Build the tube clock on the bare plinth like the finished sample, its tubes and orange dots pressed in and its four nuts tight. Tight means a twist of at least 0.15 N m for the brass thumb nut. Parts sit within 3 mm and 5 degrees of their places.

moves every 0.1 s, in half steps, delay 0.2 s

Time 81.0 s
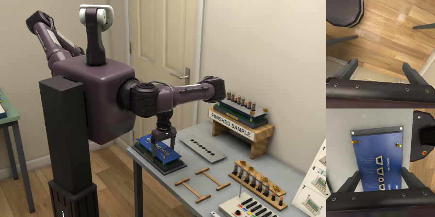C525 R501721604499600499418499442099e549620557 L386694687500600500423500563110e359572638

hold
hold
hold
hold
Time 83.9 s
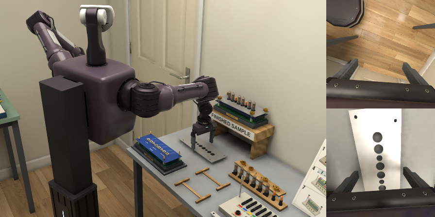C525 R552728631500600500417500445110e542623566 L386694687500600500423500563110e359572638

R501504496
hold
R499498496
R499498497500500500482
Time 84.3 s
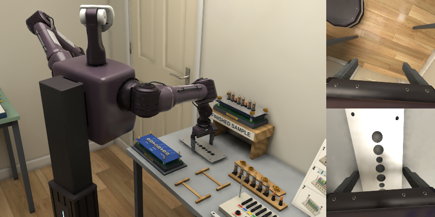C525 R552731631500600500417500445110e541625566 L386694687500600500423500563110e359572637

hold
hold
hold
R499498496
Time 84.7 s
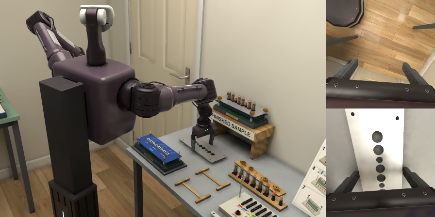C525 R552731631500600500416500445104e541625567 L386694687500600500423500563110e359572637

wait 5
R499496496
hold
hold
hold
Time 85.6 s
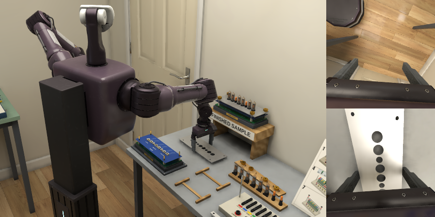C525 R552731631500600500417500445104e541625566 L386694687500600500423500563110e359572637

R499474497
R497450497e508466496
R488426492
R471416486
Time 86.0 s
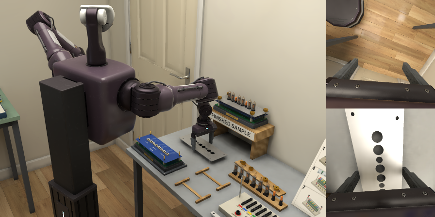C525 R552727632500600500416500445104e542623566 L387694687500600500423500563110e359572637

R446428480500498500500
R420452473
R408470471
R405480470
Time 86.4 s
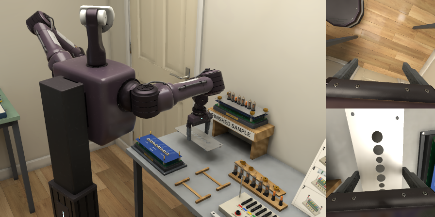C525 R543712628500600500417500444104e547613561 L386694687500600500423500563110e359572637

R403484467499498502500e499492502
R403486467e496492507
R403486469e488486517
R403486467500498500500e481480525
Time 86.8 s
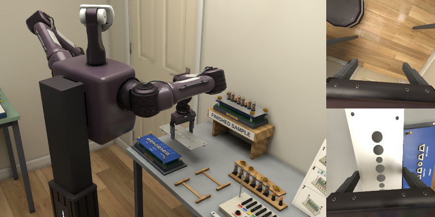C525 R522707622500600500417500444104e548610558 L386694687500600500423500563110e359572638

R405486470e480484527
R409496469
R437512479499498502500
R470528488
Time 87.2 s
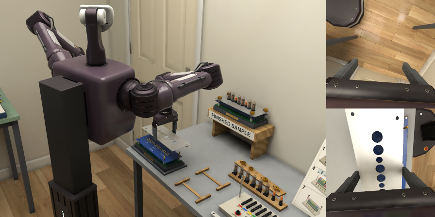C525 R500705615500600500418501443104e545607563 L386694687500600500423500563110e359572638

R492522493
hold
hold
hold
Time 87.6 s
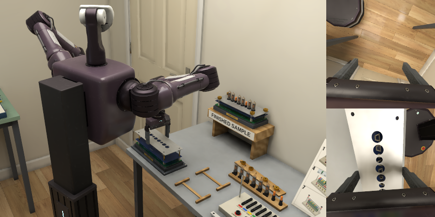C525 R494709613500600500418500443104e543611566 L387694687500600500423500563110e359572638

R501502498
R503506499
R503510499
R501508498
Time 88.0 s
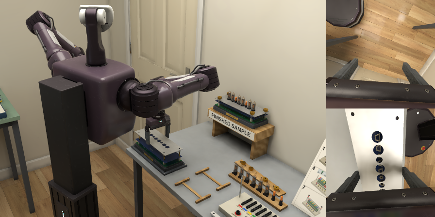C525 R494710613500600500418500442104e543611566 L386694687500600500423500563110e359572638

R499504496
hold
hold
R501512498500500500500
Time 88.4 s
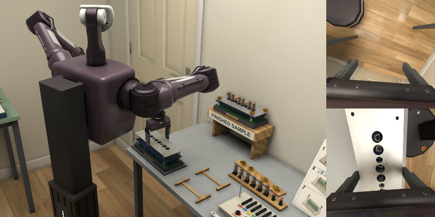C525 R494712613500600500418500442104e543612566 L386694687500600500423500563110e359572638

R501524498
R501524498
R499518497
hold
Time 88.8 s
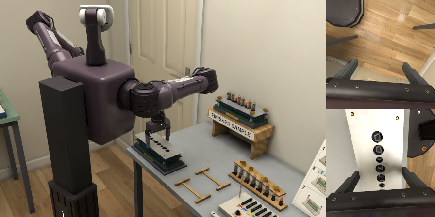C525 R494715613500600500418500442104e542614567 L386694687500600500423500563110e359572638

R501500496
hold
hold
hold
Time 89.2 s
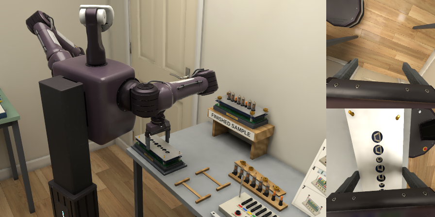C525 R494717613500600500418500442104e542615567 L386694687500600500423500563110e359572638

hold
hold
R501500498
hold
hold
R499500497500500500510
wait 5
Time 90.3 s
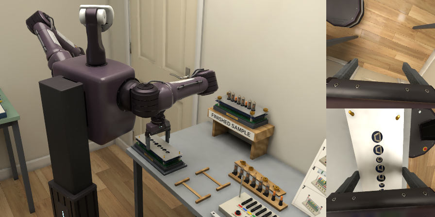C525 R494717613500600500418500442104e542615567 L386694687500600500423500563110e359572638

hold
hold
R510476495502502501496
R526456492504504501488e522470473
R558460486506508500500e538468450
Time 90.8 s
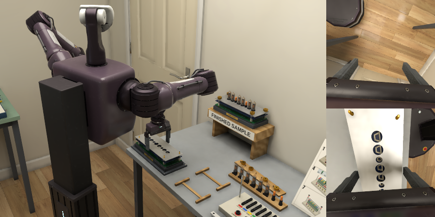C525 R494717613500600500418500442110e542615567 L386694687500600500423500563110e359572638

R586476476508510501481e548478427
R602488473509510503500e548486415
R604496474508510503493
R602500473508510503500
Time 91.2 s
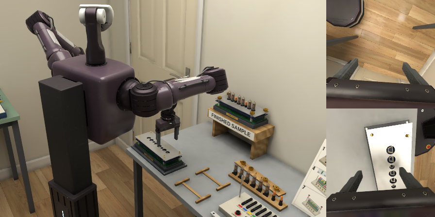C525 R509709610499600505415502448091e550610556 L386694687500600500423500563110e359572638

R599498474508508503493
R602498473508508503500
R604498474508510503493
R602498473508510503500e508498439
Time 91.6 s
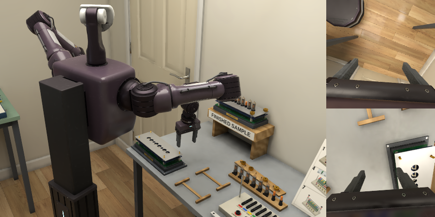C525 R532709605497599511411502454077e558609537 L386694687500600500423500563110e359572638

R602498473508510503493e505494449
R602500473508510503500
R602500473508510503493
R602500473508508503500
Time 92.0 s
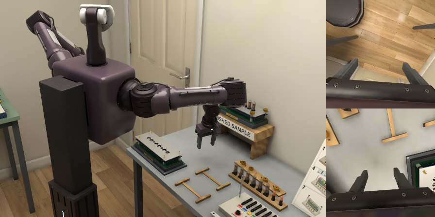C525 R555709600496598517408503461063e560609522 L386694687500600500423500563110e359572638

R601498475508508503493
R601502475507510504500
R601508477507510504492
R590528488509510503500
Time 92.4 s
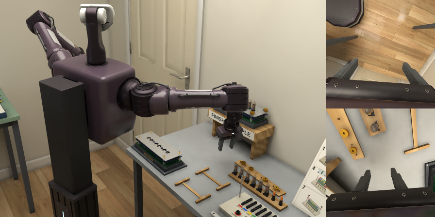C525 R578709595494597523406502467049e560610514 L387694687500600500423500563110e359572638

R573548501509510503497
R550554508506508502500
R526548511504506501500
R506526506e500514525
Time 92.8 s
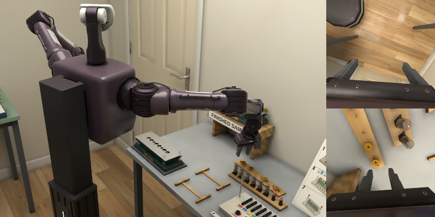C525 R596717593493595529403500474038e560615518 L387694687500600500423500563110e359572638

R499506502
hold
hold
hold
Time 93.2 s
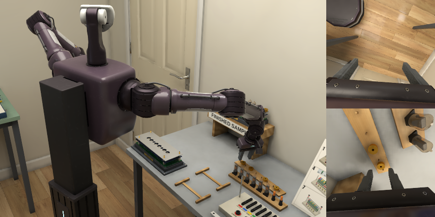C525 R599722595493595530403500476038e560618522 L387694687500600500423500563110e359572638

R499500497
R499506497
R499518497
R498526499
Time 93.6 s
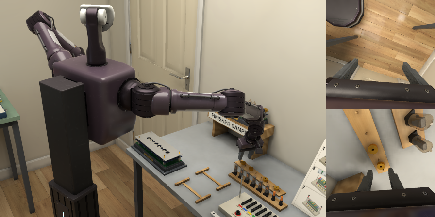C525 R599722595493595530403500476038e560618523 L387694687500600500423500563110e359572638

R496528499
R498520499
R499510497
hold
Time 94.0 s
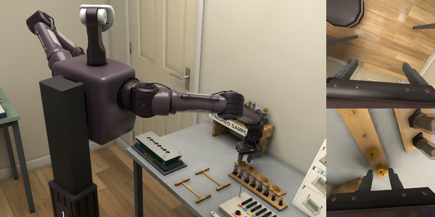C525 R598728595493595530403500476038e560621524 L387694687500600500423500563110e359572638

R499498497
R499498497500500500473
hold
hold
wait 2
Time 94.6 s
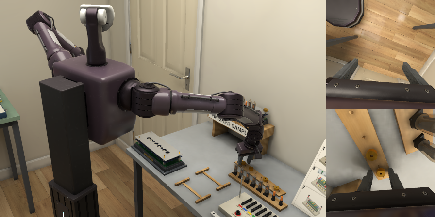C525 R598729595493595530403500476038e559622525 L387694687500600500423500563110e359572638

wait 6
R498498499
hold
hold
hold
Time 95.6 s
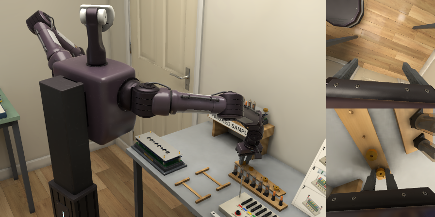C525 R598729595493595530403500476022e559622525 L387694687500600500423500563110e359572638

R497482497
R492468497
R472462495
R448462493
R423466508
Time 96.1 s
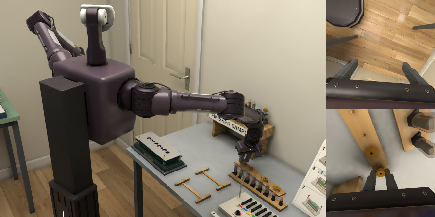C525 R598726595493595530403500476022e560620523 L387694687500600500423500563110e359572638

R409472526e502484488
R404480540e503486509
R404484548
R403484550
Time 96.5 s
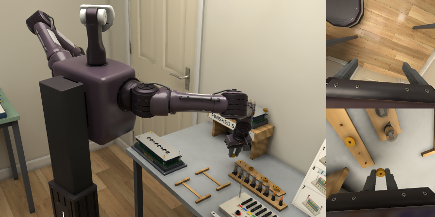C525 R582718597493595530403500476022e560616515 L387694686500600500423500563110e359572638

R406484548
R406484547
R404484546e498500550
R404486548e495494559
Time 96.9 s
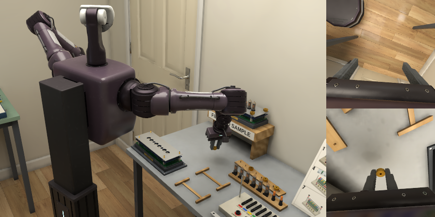C525 R561715608493595530403500476022e560615520 L386694687500600500423500563110e359572638

R406486548
R408484547
R406484547
R406486547e480502571
